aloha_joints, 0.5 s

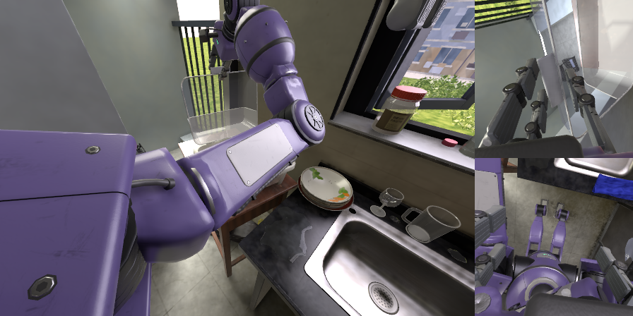R joints 162 57 -68 104 -40 107 -85, 338 16 557, 0 0 -100, 0 -100 0, 128. L joints 111 23 65 88 107 87 86, 596 626 421, 19 67 -72, -19 -69 -70, 36. Torso joints 386. Camera 174 63 560, 52 57 -64, 74 -67 0
[1.941, 0.403, 1.126, 1.537, 1.862, 1.511, 1.497, 0.28, 2.823, 0.987, -1.194, 1.810, -0.694, 1.863, -1.484, 1.00, 0.386]

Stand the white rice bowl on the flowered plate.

[1.989, 0.298, 1.040, 1.660, 1.773, 1.625, 1.444, 0.36, 2.821, 0.984, -1.196, 1.807, -0.696, 1.863, -1.485, 1.00, 0.386]
